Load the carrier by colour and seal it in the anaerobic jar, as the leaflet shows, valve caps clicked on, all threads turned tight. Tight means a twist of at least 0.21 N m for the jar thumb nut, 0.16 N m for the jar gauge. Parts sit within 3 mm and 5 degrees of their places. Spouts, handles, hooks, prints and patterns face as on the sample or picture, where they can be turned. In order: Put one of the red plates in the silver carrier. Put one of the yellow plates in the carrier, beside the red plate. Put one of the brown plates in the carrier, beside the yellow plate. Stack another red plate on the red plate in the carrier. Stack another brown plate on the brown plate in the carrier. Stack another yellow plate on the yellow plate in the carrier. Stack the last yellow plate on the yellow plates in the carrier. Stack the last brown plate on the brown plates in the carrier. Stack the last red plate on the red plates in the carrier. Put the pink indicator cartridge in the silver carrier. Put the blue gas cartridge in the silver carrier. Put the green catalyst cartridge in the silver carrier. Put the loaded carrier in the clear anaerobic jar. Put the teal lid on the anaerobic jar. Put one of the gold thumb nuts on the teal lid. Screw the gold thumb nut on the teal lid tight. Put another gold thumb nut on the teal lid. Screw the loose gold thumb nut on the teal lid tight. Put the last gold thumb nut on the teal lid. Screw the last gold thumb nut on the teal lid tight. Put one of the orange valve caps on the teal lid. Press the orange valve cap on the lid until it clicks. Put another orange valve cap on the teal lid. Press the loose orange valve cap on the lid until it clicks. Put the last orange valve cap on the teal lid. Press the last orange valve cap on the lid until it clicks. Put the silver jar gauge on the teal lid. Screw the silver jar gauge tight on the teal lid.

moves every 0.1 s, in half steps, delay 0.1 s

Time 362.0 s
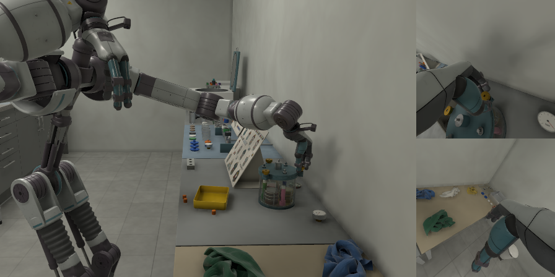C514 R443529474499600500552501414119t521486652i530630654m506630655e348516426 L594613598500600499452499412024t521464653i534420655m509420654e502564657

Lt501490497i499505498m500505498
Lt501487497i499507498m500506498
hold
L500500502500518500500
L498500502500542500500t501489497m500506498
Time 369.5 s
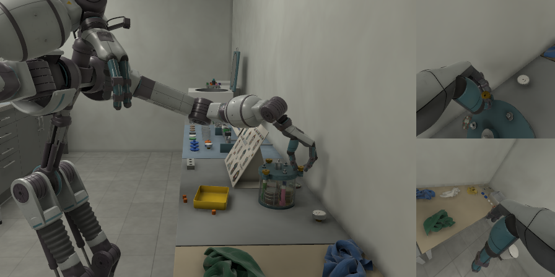C514 R443529474499600501552501414119t521486652i530630654m506630655e348516426 L593613599500600502401499515019t523461653i534423654m509421654e492573687

L502500502496546500500t499498500
L502498502498496500500t501500500i500501500m500501500e500496506
L502500500498450500500t500501500i500500499m500500499e499522482
L500500500498416500500i500499500m500499500e498554446
L500502498500396500500t500501500i500499500m500498500
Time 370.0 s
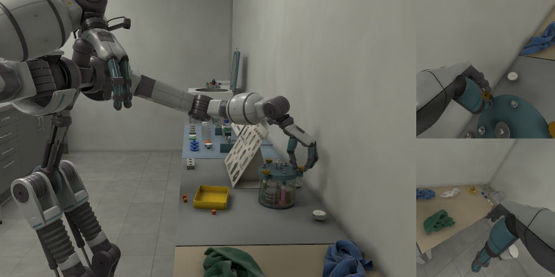C514 R443529474499600500552501414119t521486652i530630654m506630655e348516426 L594613599500600500406500534021t523463654i534422655m509421654e491572691

L502500496502386500500t500501500i500499500m500498500
L502500496502382500500t500502500i499499500m500498500
L502500494502382500500m500500499e530502371
L502500496504390502500t499498499i500501500m500503500
L500498496506412502500t499496499i500501500m500501500
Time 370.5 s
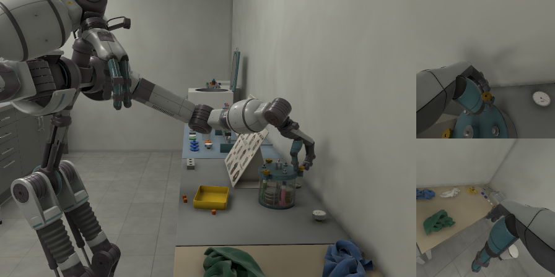C514 R443529474499600500552501414119t521486652i530630654m506630655e349516426 L594613599500600498426499432026t522466654i534420655m509419654e496579660

L498500496504440502500t500490498i500504499m500502500
L500500498504470500500t501485496i499506498m499504498
Lt502484496i499506498m499505498
L500500502
hold
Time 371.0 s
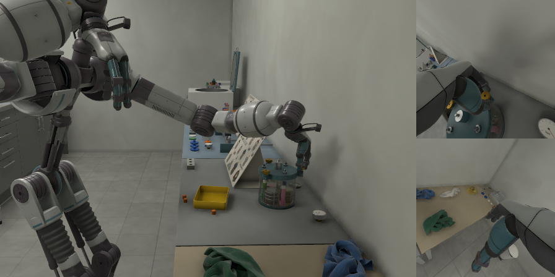C514 R443529474499600500552501414119t521486652i530630654m506630655e348516426 L594613598501600500456500410019t521461653i533423654m509421653e497578649

L500500502500510502500i499505499
L502500500500532502500
L502500500500558500500t501488497e492506573
L500502502500588500500i499504499
L500500502498610500500t501489497
